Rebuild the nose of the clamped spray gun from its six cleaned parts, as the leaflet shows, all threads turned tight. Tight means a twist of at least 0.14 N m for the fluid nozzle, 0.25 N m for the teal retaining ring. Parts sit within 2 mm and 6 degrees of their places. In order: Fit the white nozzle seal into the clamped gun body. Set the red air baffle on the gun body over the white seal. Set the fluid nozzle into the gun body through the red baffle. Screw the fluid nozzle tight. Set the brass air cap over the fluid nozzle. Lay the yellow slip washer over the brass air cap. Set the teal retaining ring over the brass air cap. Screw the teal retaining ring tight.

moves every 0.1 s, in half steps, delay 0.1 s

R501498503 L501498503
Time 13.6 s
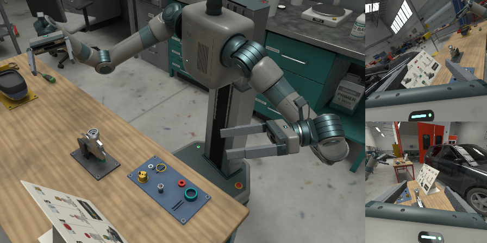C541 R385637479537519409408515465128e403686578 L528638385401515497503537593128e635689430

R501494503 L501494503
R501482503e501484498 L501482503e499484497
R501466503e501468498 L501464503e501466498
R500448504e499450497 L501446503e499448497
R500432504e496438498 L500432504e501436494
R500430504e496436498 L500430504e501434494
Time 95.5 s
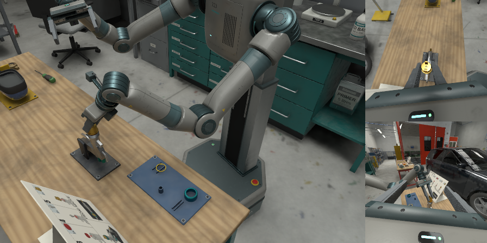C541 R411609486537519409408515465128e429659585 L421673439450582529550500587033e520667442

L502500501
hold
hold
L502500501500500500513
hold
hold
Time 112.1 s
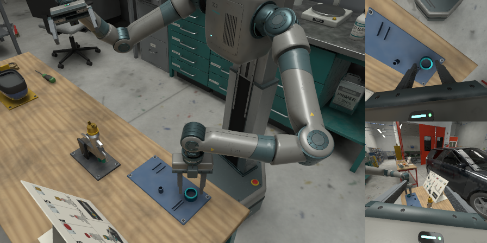C541 R411609486537520409408515465128e429659584 L510716402500600500600500499061e595650396

L501528503
L501528503
L502522501
L502512501
hold
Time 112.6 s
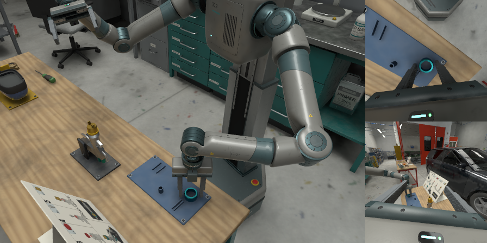C541 R411609486537520409408515465128e429659584 L510721402500600500600500499061e595652397

hold
L501498503500500500482
hold
hold
hold
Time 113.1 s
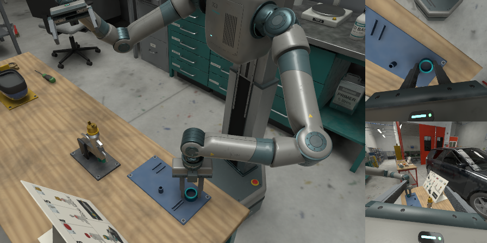C541 R411609486537520409408515465128e429659584 L510722402500600500600500499048e595653398

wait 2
L501486503500500500504
L499472502
L489446504500492500500
L478424510500484500500
L455404522500474500500e440480491
L434396532500468500500
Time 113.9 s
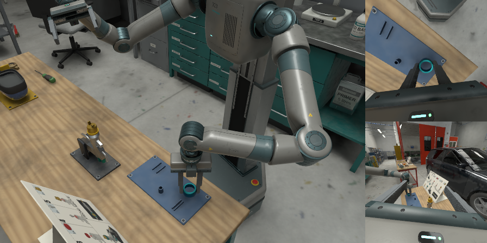C541 R411609485537520409408515465128e429659584 L508714402500600500600500503047e593651397

L415394539500466500500e391472494
L403400542498464499500e382450490
L397406546498464499500e377424485
L394410547500464500500e375414491
L391414548500464500500e378412499
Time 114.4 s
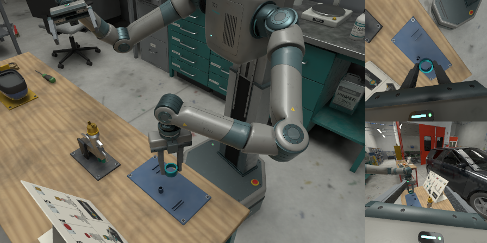C541 R411609485537520409408515465128e429659584 L490694410500600500596500527047e575644395

L390416548501464503500e376428513
L387420549499464502500e377430522
L386424550499464502500e377434531
L383426551499464502500e375438541
L382428551499464502500e375446552
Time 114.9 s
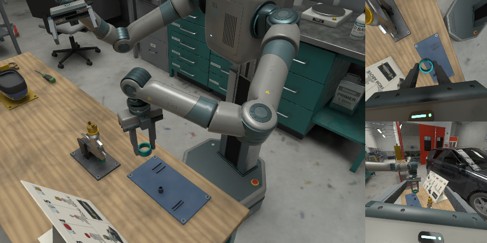C541 R411609486537519409408515465128e429659584 L468679419500600500587500550047e551628396

L381430552499464502500e374454563
L381434552499464502500e377456571
L380438554499464502500e378454580
L378442554499464502500
L383452553499466502500
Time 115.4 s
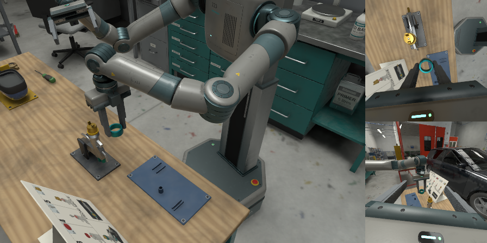C541 R411609486537519409408515465128e429659585 L443666429500600501572499570047e527618408

L389462549499468502500
L408480540499472502500
L432496531499478502500
L460512517
L482520507
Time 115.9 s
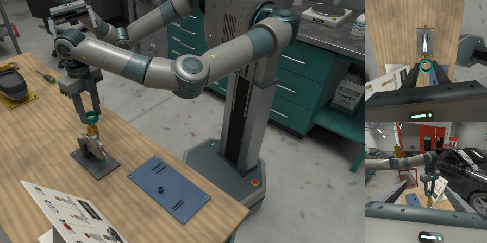C541 R411609486537519409408515465128e429659585 L423661437501600500557499582047e507611425

hold
L502510501
hold
L504500502
hold
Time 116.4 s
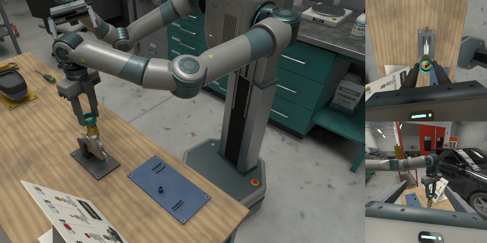C541 R411609486537519409408515465128e429659584 L422664438500600500555500583047e505612427

hold
L504498500500498500500
hold
hold
hold
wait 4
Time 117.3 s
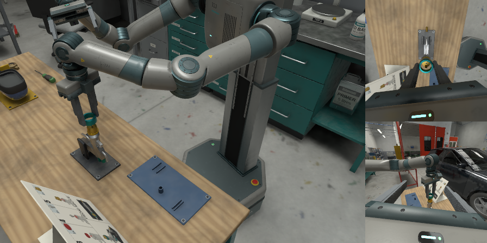C541 R411609486537519409408515465128e429659585 L422664438500600500555500584047e505612428

L506496496
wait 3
L504498500
hold
hold
L506508501
L506518501
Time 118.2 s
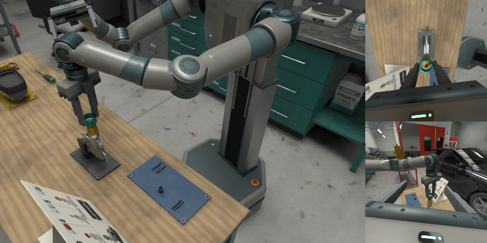C541 R411609486537519409408515465128e429659585 L422664437500600500555500584047e506612427

L506532501
L504540500
L504542500
L504538500
L504528500e498510504
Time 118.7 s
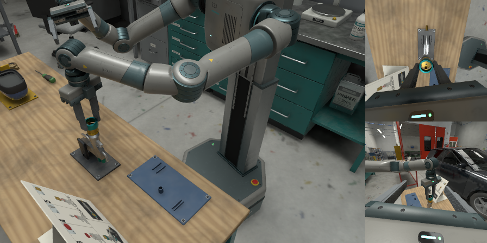C541 R411609486537519409408515465128e429659584 L422670438500600500555500584047e506616427

L504520500
hold
hold
hold
hold
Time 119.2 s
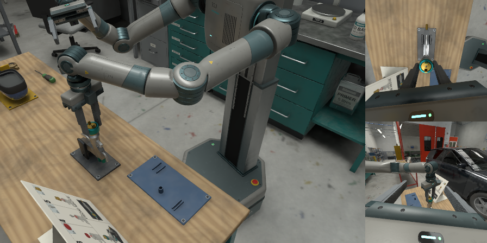C541 R411609486537519409408515465128e429659585 L423674438500600500555500584047e507618427

L502502501
L502506501
L502510501
L503512499
L504512500
L504510500
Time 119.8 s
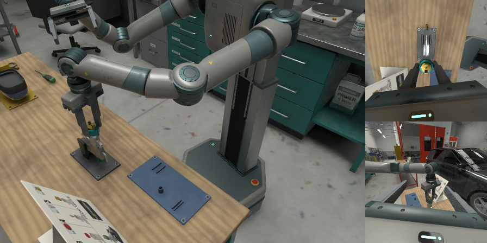C541 R411609486537519409408515465128e429659585 L422676438500600500555500584047e507618427

hold
hold
hold
L504500500500546500500
L504502500500590500500
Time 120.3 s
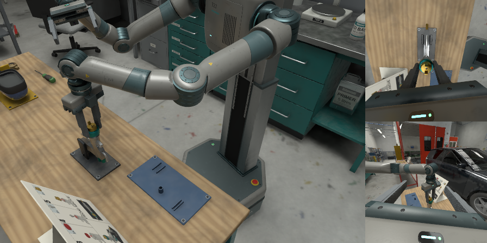C541 R411609486537519409408515465128e429659585 L422677437500600500555500584047e507619427

L504502500500628500500
L504502500500642500500e497490503
L504502500500648500500
L504502500500650500500
L506502501500650500500e495488502
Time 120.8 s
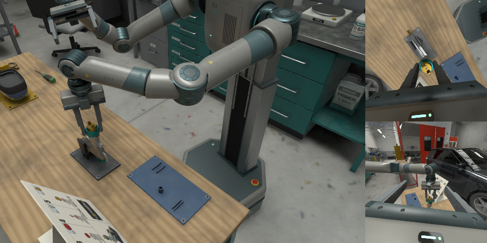C541 R411609486537519409408515465128e429659585 L422677438500600500597500524047e507618426

L506502501500650500500
L504502500500652500500
L504502500500652500500
L504502500500652500500e496492505
L504502500500650500500
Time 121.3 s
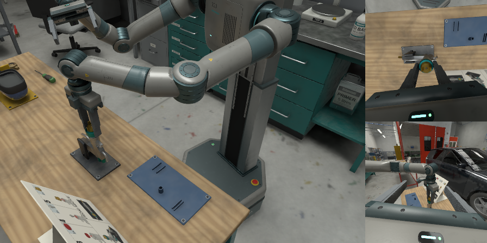C541 R411609486537519409408515465128e429659585 L422677437500600500572500430047e507616426

L504502500500650500500
L504502500500650500500
L504502500500650500500e496494505
L506502501500650500500
L506502501500650500500
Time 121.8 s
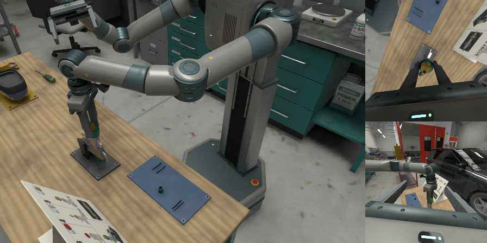C541 R411609486537519409408515465128e429659585 L422677437500600500479500402047e507614426

L506502501500650500500e497494503
L504502500500652500500
L504502500500652500500
L504502500500650500500
L504502500500650500500e496492505
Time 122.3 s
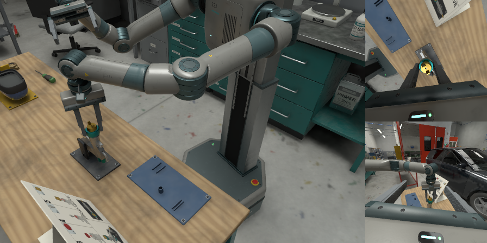C541 R411609486537519409408515465128e429659585 L422677437500600500406500466047e507612425

L504502500500650500500
L504502500500650500500
L504502500500650500500
L506502501500652500500
L506502501500652500500e496498505
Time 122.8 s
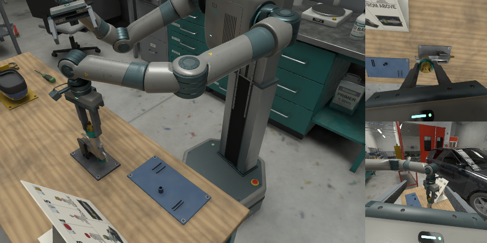C541 R411609486537519409408515465128e429659584 L422677437500600500421500562047e507611425

L506502501500644500500
L506502501500606500500
hold
hold
hold
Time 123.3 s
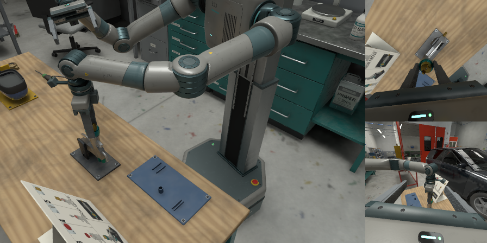C541 R411609486537519409408515465128e429659585 L422677437500600500493500600047e507610425

L504502500500504500500
hold
hold
hold
L506502501500500500512
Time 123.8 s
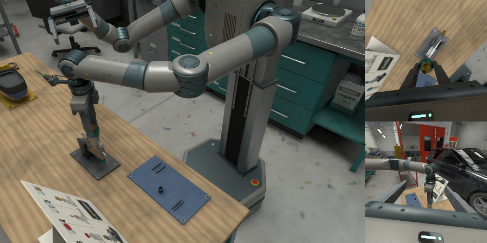C541 R411609486537519409408515465128e429659585 L422677437500600500497500600047e507610425

hold
hold
L503496499
L503496499500492500500
L502496501500454500500
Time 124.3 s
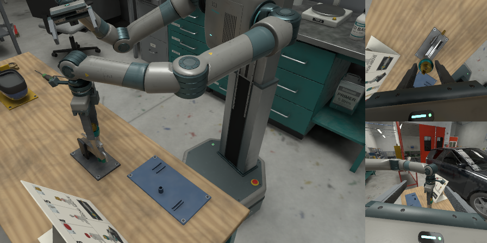C541 R411609486537519409408515465128e429659585 L422678438500600500497500600059e507611425

L504498502500410500500
L504498500500374500500e495502507
L504498500500356500500
L504496500499350502500
L503496499499348502500
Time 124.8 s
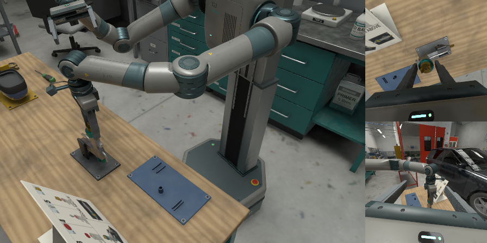C541 R411609486537519409408515465128e429659585 L422678438500600500435500576059e507611425

L504498500500348500500e495502507
L504498500500346500500
L504498500500346500500
L502496501500346500500
L504498502500348500500
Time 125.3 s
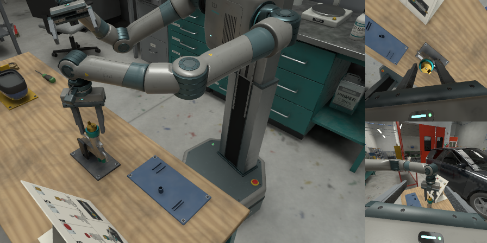C541 R411609486537519409408515465128e429659585 L422678438500600500401500483059e507612425

L504498500500348500500
L504498500500348500500e494508508
L504498500500348500500
L504498500500348500500
L504498500500346500500e494508508
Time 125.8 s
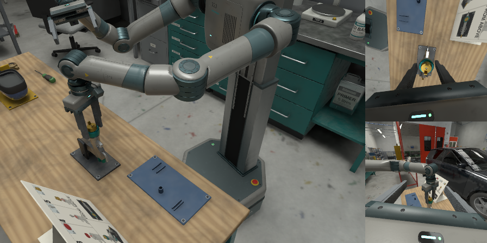C541 R411609486537519409408515465128e429659585 L422678438500600500464500407059e507613426

L503498499500346500500
L503496499500346500500
L504498500500348500500e494510508
L504498502500348500500
L504498502499348502500
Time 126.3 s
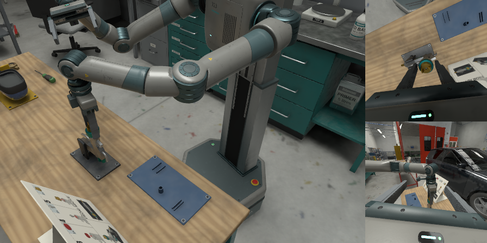C541 R411609486537519409408515465128e429659585 L422678438500600500563500422059e507615426

L504498502499354502500e495508507
L504498500500394500500
L503496497500438500500
hold
hold
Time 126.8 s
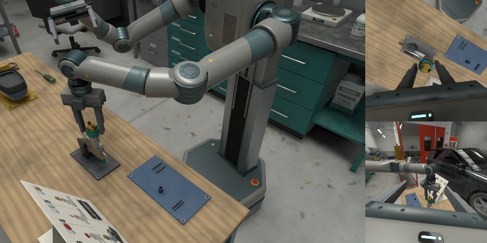C541 R411609486537519409408515465128e429659585 L422678438500600500599500487059e507617426

L504498502
L504498502500500500484
hold
hold
hold
L504498500500506500500
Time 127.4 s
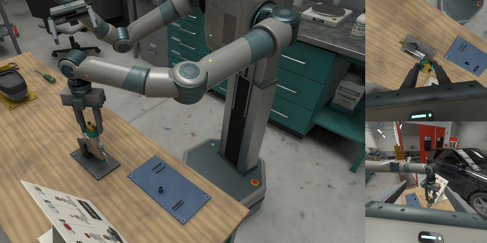C541 R411609486537519409408515465128e429659585 L422677438500600500599500489048e507617426

L504498500500542500500
L504498500500584500500
L504498500500618500500
L504498500500632500500e497488503
L504498500500638500500
